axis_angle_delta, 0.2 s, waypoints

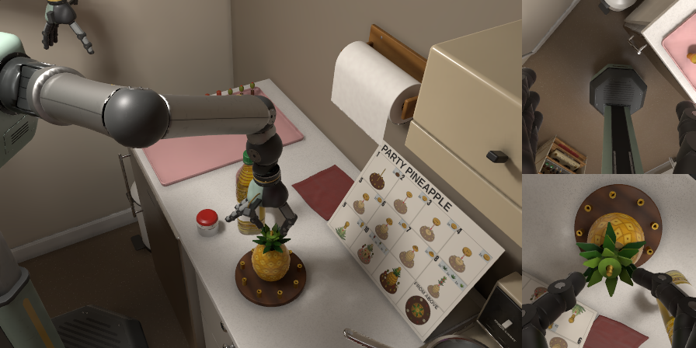R 147 -703 204, -4 -9 -99, 10 99 -10, 44, tips 0 -32 145, 23 102 130, 0 30 147, -23 100 132. L 570 124 309, 0 0 -100, 0 -100 0, 126, tips 0 76 145, 23 -74 147, 0 -74 147, -23 -74 147. Base. Camera -616 -944 1113, 69 24 -68, 33 -94 0

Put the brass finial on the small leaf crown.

right position: 0.5 3.3 2.3; rotation: 0.27 -0.02 0.96 5.8; gripper: 4.5; thumb: 0.0 -0.1 0.0; index: 0.0 0.1 -0.1; middle: 0.0 0.1 0.0; ring: 0.0 0.3 -0.4
left position: 0.0 0.1 0.0
base: 0.0 0.0 0.0
